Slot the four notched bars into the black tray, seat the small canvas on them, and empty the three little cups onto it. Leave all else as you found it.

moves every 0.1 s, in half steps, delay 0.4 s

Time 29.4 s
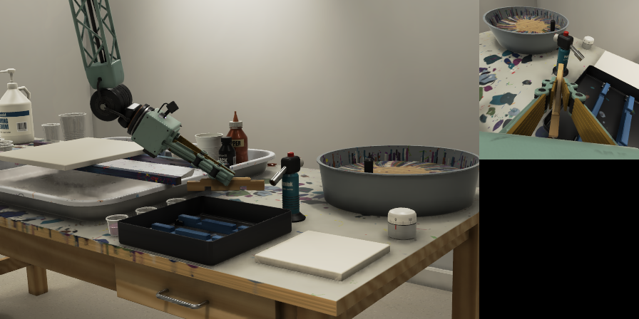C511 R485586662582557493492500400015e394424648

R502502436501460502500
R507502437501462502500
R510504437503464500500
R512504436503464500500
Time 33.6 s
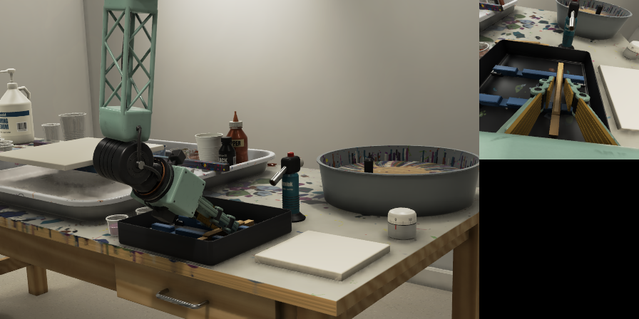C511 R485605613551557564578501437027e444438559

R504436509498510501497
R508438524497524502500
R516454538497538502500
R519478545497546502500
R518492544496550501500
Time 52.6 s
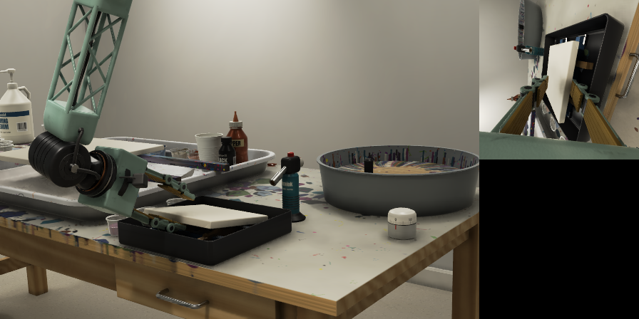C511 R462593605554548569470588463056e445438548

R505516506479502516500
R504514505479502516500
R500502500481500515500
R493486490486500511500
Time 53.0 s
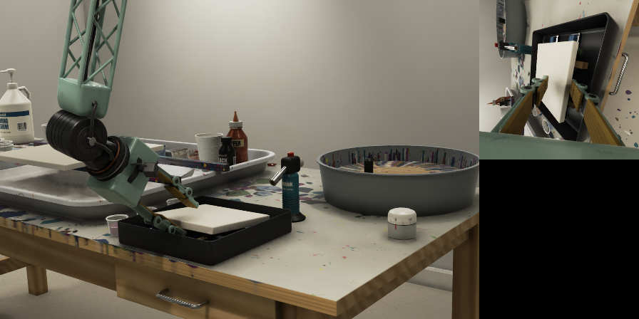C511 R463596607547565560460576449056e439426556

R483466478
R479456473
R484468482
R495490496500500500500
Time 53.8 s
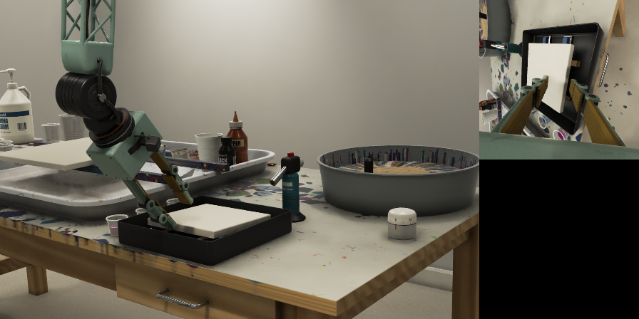C511 R460591603539578549451563439056e428407561

R537476549513500490500
R549490561510500493500
R553506563
R547516555
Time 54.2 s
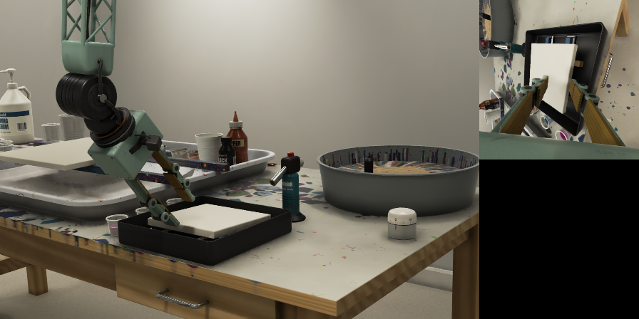C511 R461589605541575551453566441056e428407562

R529532535
R510540513500502497500
R492530489
R481516475
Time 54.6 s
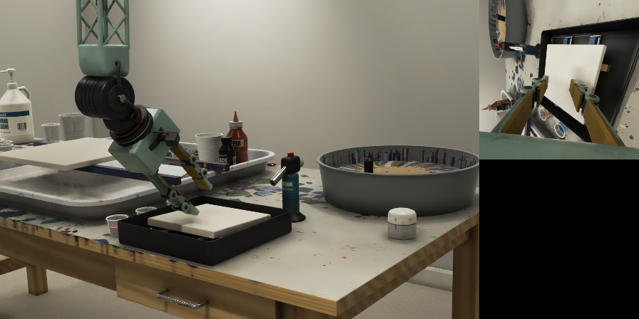C511 R471588618543571555455570445056e428409569

R477506470
R477506473
R485506484
hold
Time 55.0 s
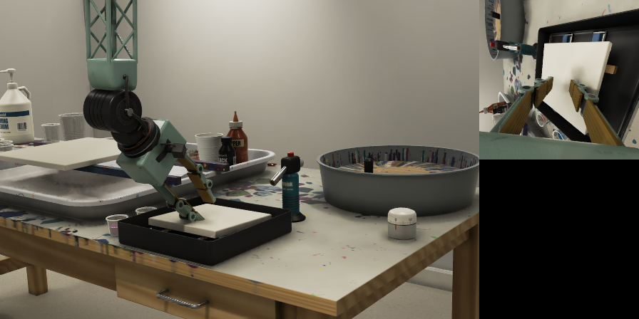C511 R473594619544571555455570445054e431416573

hold
hold
R497470502499500498500
R493442508496500495509
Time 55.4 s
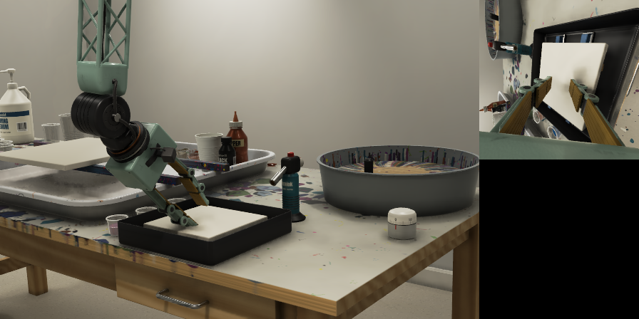C511 R469595615545570555456571445055e433417569

R486444531488500487500
R482470556480502477500
R481490567476504475500
R482498562475506474500
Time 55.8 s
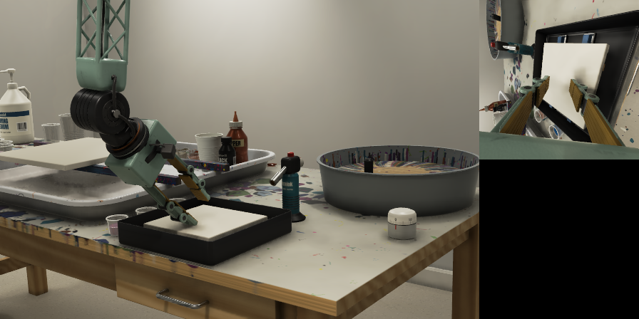C511 R469591615545570555456571445056e432415569

R483504560475504477500
R482506562471504479500
R481502557473506481500
R480504560471506482500
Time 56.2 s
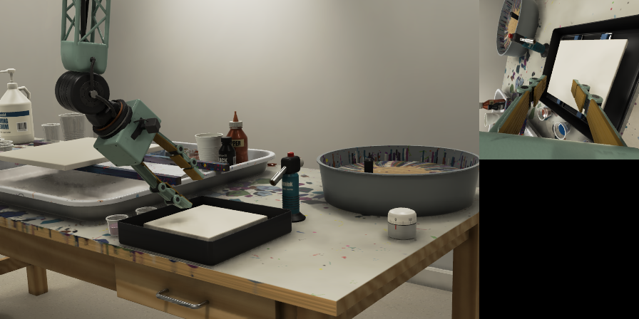C511 R465584626556569545466569436066e422407586

R480506560468506484500
R480504563466508485500
R480504566465508487500
R478504567463508488500
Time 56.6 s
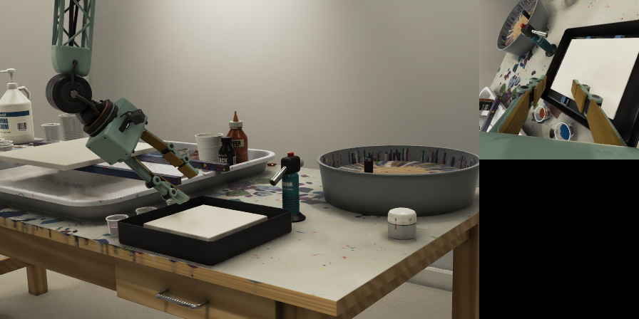C511 R461585639567568531475560424066e412410613

R478504567460508490500
R478506567461508495500
R478504567462508496500
R477504565462508499500
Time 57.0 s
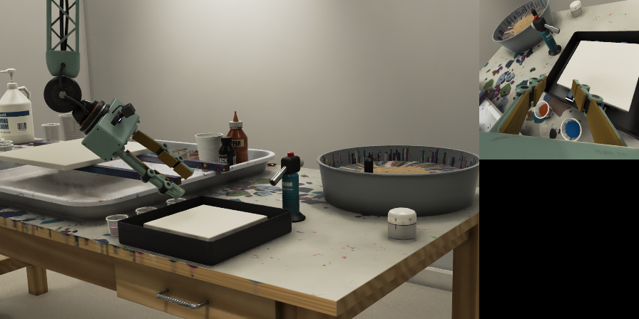C511 R457586652574566512477542412066e395412638

R477504563464508502500
R481504552471506505500
R490502530484502502500
hold
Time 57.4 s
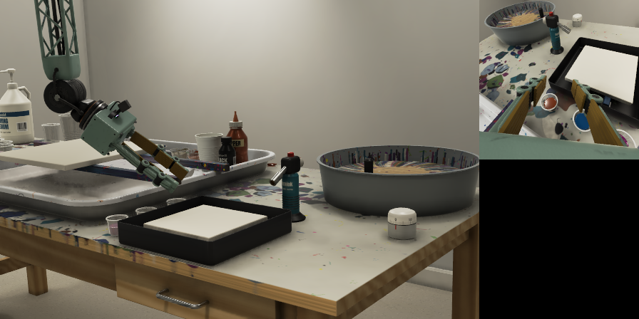C511 R452586666577563490474517405066e378416656

hold
hold
R500502500
hold
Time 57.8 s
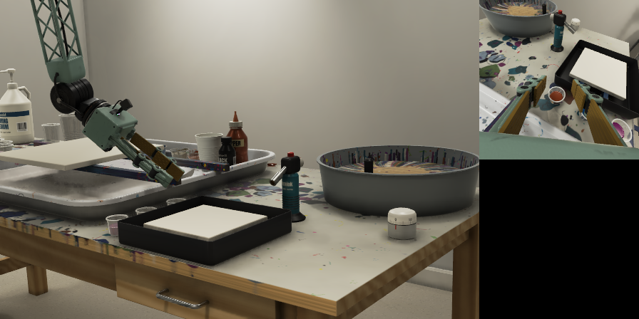C511 R449587675575561476470499405066e368422666

hold
R500502500
hold
hold
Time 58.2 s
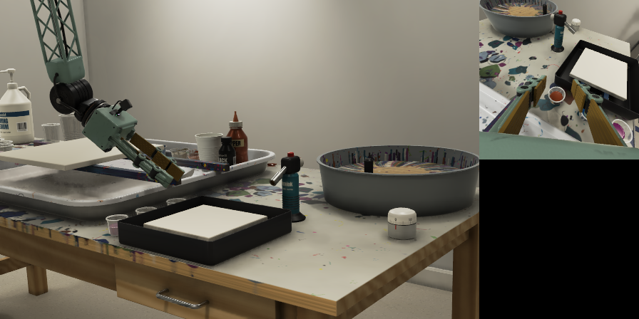C511 R449587675576561477471500404066e368422666

hold
R504522499502500506500
R510546497503500510500
R510558497
R504556499502500503500
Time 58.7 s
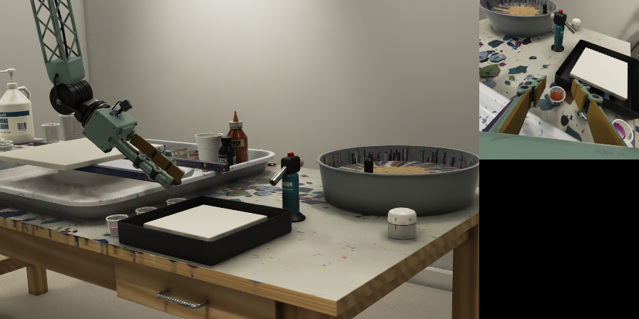C511 R449588675576561477471500404066e369422667

R500544500
R500530500
R499514498
R500504500
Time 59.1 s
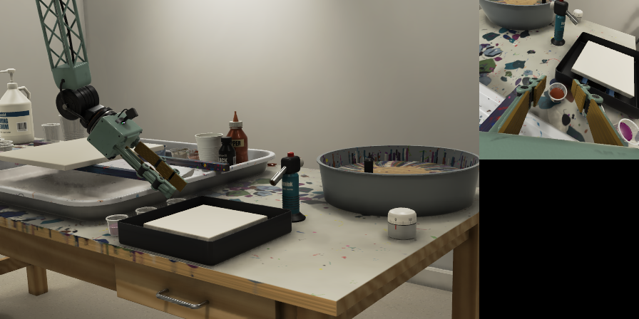C511 R451596674573565477470499404066e372427667

hold
R500500500500500500483
hold
hold
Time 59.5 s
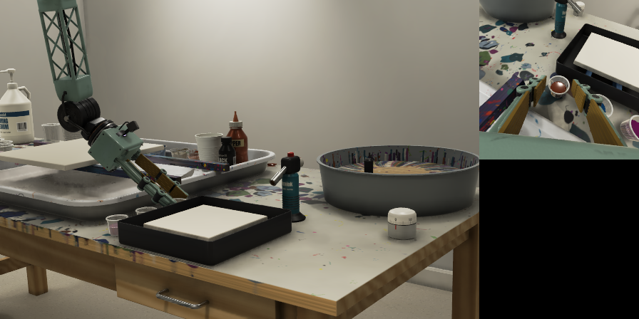C511 R451603674572565477470500405066e374433669

hold
hold
hold
hold
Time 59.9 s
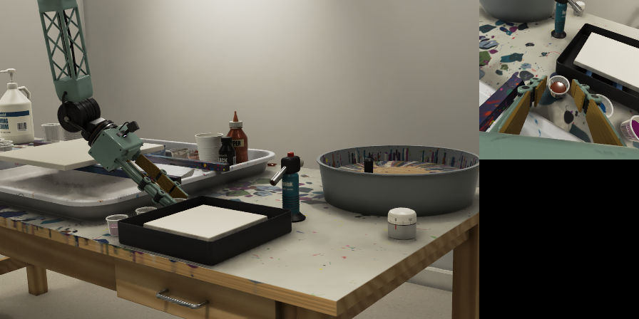C511 R451603674572565478470500405057e374433669

hold
hold
R500498500
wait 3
R500470500
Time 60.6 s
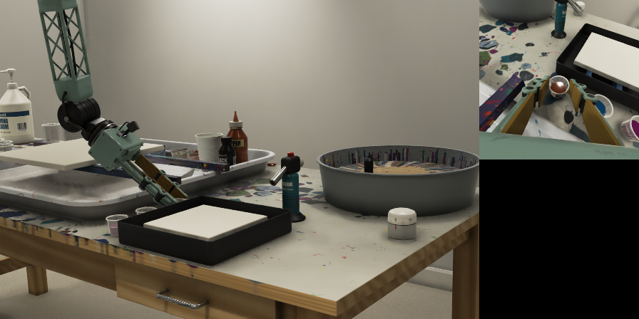C511 R451603674572565478470500404051e374433669

R502438499
R503420490500498503500
R509424478498496507500
R520448447495490514500
R530474417492486519500
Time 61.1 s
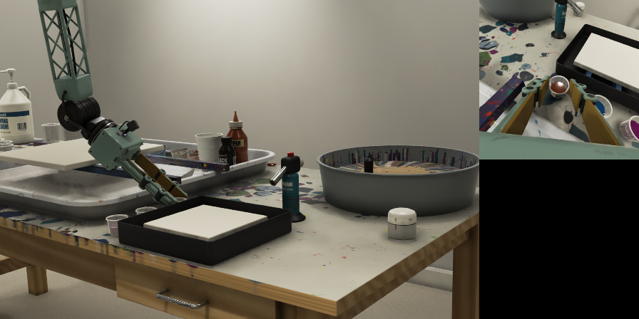C511 R451601674573565478470500404051e374431668

R538496401490482523500
R537504399490480523500
R533502397491482522500
R530502397491482522500
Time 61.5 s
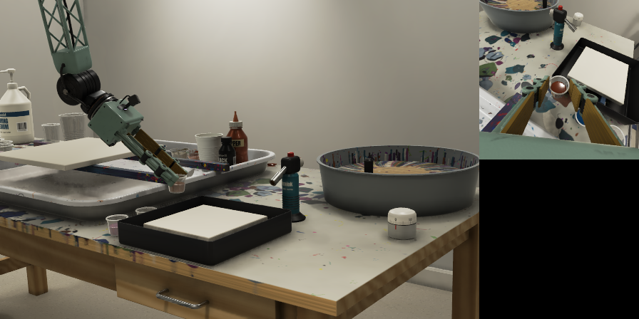C511 R453585669570568480475497403051e374414658

R530494397493482520500
R528492398493482520500
R524490406493482518500
R520492420495486516500
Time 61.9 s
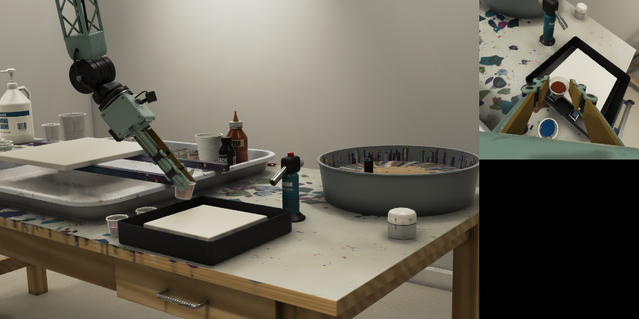C511 R461585647561578484491487401051e388405639

R512494453497492510500
R505498484
hold
hold
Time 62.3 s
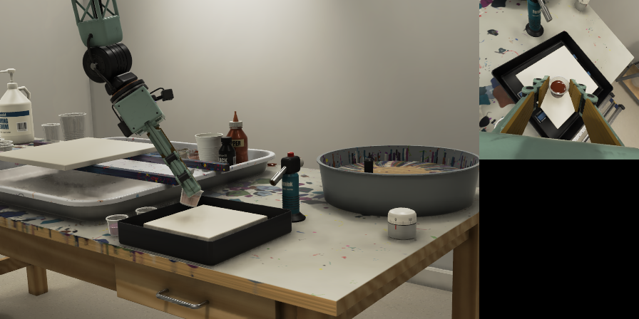C511 R467584625551585488508482402051e399397618

hold
hold
hold
hold
